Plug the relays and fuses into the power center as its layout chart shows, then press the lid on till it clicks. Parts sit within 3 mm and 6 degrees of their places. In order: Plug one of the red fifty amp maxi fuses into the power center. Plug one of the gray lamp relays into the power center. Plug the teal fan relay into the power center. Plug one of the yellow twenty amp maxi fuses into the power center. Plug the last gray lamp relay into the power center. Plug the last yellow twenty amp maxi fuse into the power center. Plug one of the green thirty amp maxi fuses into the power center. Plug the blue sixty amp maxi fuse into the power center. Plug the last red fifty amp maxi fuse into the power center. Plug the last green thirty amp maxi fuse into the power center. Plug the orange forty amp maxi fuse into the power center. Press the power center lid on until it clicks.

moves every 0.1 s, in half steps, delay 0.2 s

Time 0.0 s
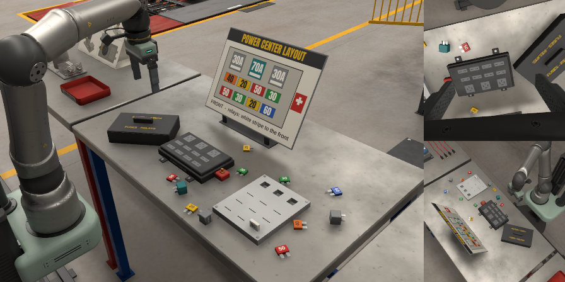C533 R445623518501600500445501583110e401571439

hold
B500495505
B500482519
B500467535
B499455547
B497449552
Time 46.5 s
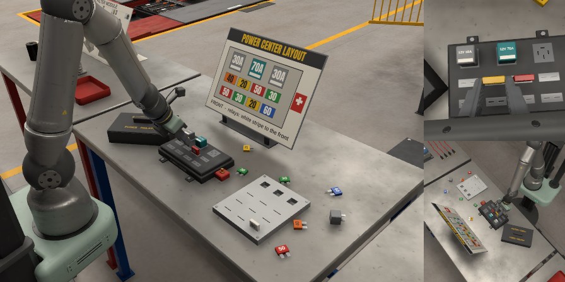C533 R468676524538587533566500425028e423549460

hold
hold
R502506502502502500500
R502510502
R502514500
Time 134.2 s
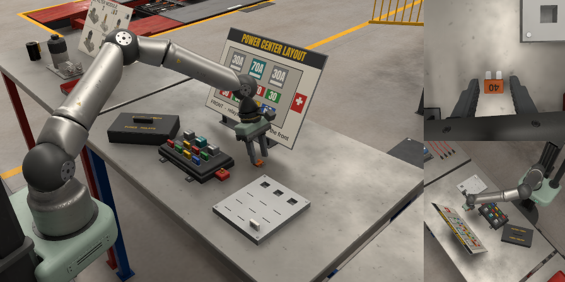C533 R526684510520595477436495423041e431594520

R495482505465428511500e474496509
R495486505465428513500
R495490507462428515500
R494490509460430517500
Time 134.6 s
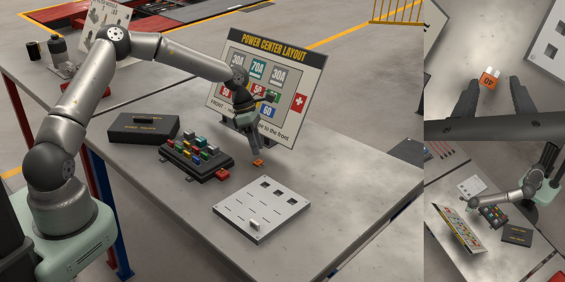C533 R525680510527591467479472406041e427592521

R495494507458432518500
R495496507457434520500
R495498507455436522500
R495498507453438523500
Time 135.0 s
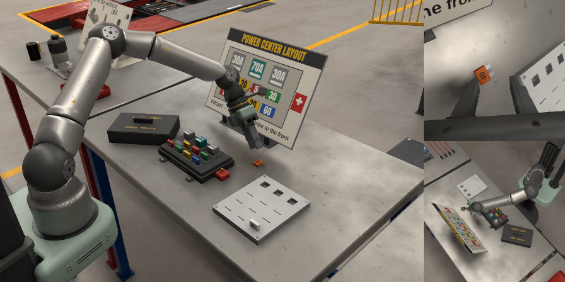C533 R524678512536583457534446423041e422591522

R492500509452440525500e485514513
R495502507452442527500e487516514
R495504505449444531500
R497504505447446532500
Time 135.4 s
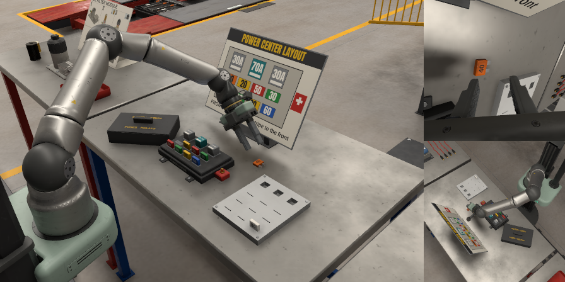C533 R523677514544573448572436472041e419593524

R497506504447448532500
R498506502446450534500
R500506500444452536500
R502508500444456534500
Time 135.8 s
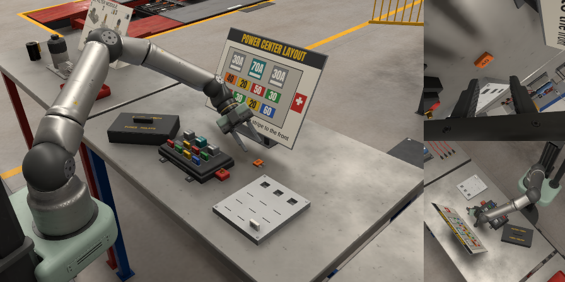C533 R522679515550562440586458528041e418596526

R500510498456468528500
R501508496469478520500
R503504496484488511500
hold
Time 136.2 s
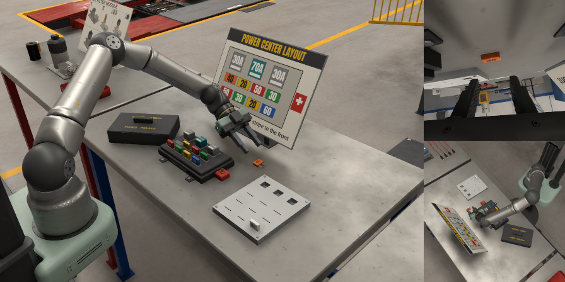C533 R522680515555551434578495562041e419599528

hold
hold
R506520491
R511536484502502498500
R514538482e510530510
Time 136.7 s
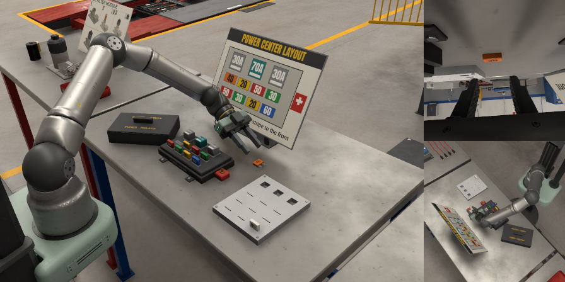C533 R522681514556550434576501565041e419600528

R513532486
R508522491
R505514495
R503506496
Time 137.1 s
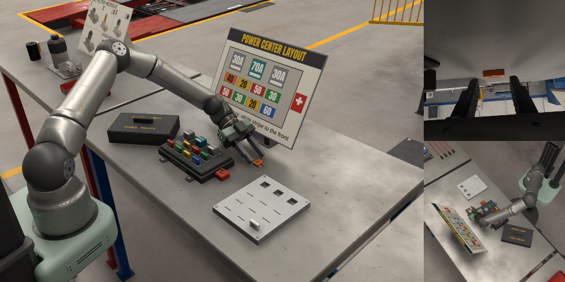C533 R525689511556550434577499564041e422606530

hold
R500502498500500500460
hold
hold
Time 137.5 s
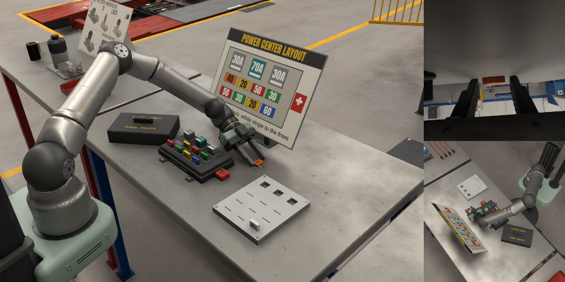C533 R526690510556550434577499564041e423607530

hold
R502502500
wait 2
R502490500
R500474500502500498500
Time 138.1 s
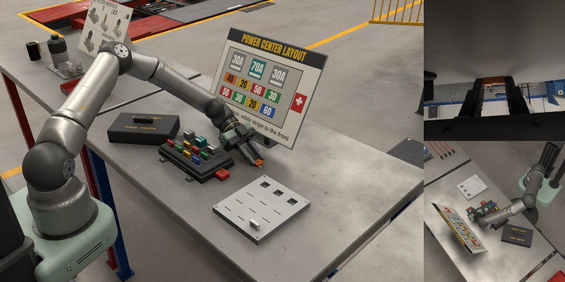C533 R525690510556550433577500564028e423607530

R491448502513502494500
R478432508529506489500
R458434514551514482500
R441444521568522477500
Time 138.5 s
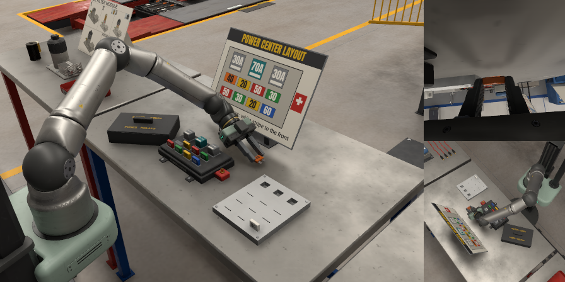C533 R525684510557552436577495564028e421601528

R421452527576526478500
R408460531578530485500
R395470536577534491500e421416427
R386478540576536495500
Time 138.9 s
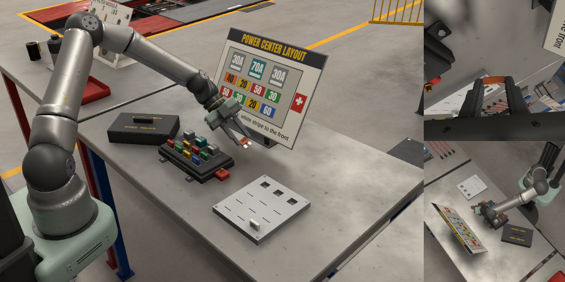C533 R509670516558571460581452534028e403574514

R382488542575538501500
R386498539574540507500
R397508537571542512500
R407516535570542518500
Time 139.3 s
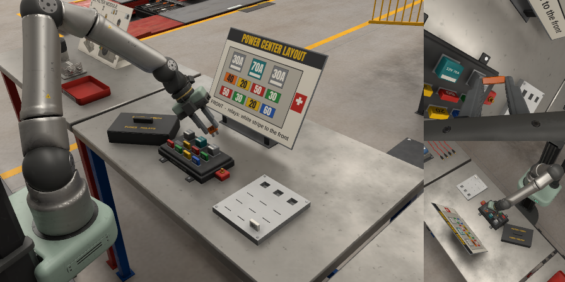C533 R484666525553584492581446478028e387559496

R427522526565538523500
R445528520556534525500
R465528513543526521500
R480524508528516514500
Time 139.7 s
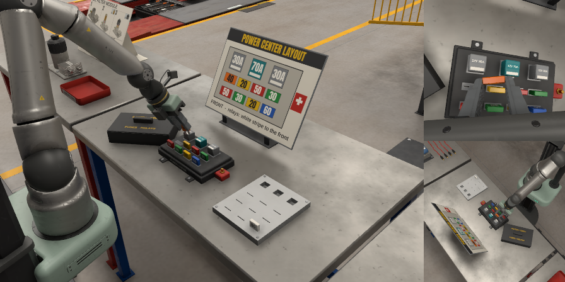C533 R467669531545588518574475437028e388553484

R491522504513508507500
R498518502504502503500
R498514502
R500508500
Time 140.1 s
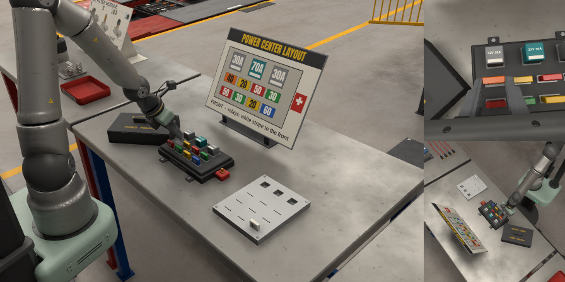C533 R461675533539586532565499424028e400550478

hold
hold
hold
R500502498
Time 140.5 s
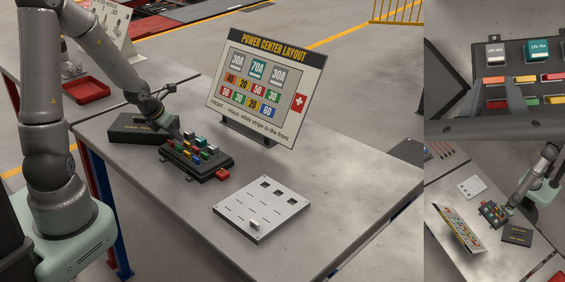C533 R461677533538586532565500424028e402551479

R501504496
R500506498500500502500
R500508500
R500510500
R500512500
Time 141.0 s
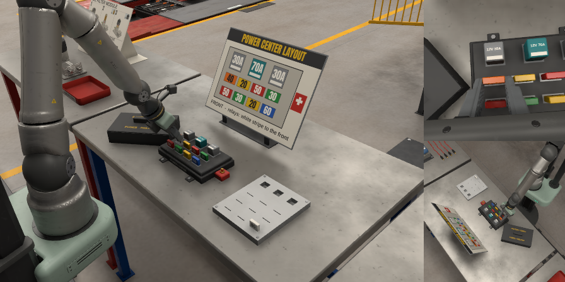C533 R461678532538587532565500424028e404551480

R500510500
hold
hold
hold
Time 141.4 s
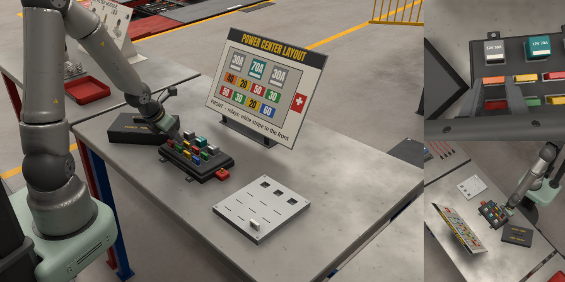C533 R461679533538587532565500424028e405551480

R500508498
R500514500
R500520500500500500500
R500524500
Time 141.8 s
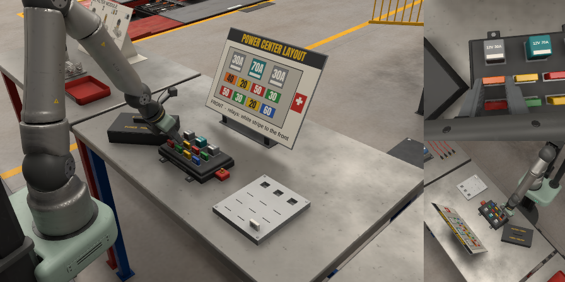C533 R461680533538587533565500424028e405552481

R500520500
hold
hold
R500506500
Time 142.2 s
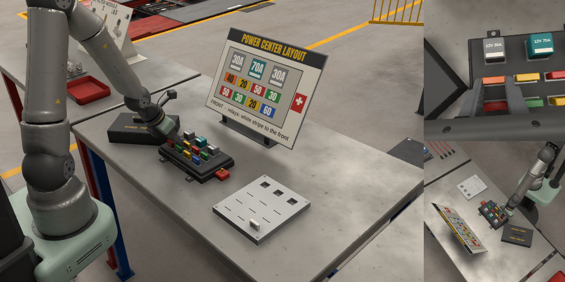C533 R461681533539586534565500424028e407552482

R500498500
hold
hold
R500498500500500500510
R500498500500500500507
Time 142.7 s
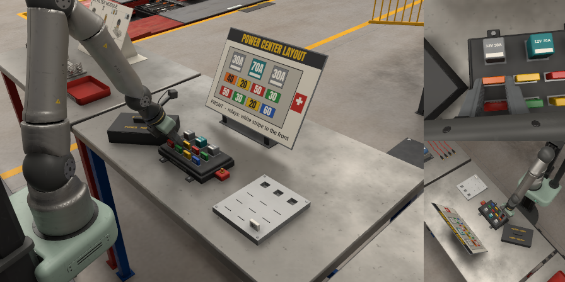C533 R461681533538587533565500424028e406552481

hold
hold
hold
hold
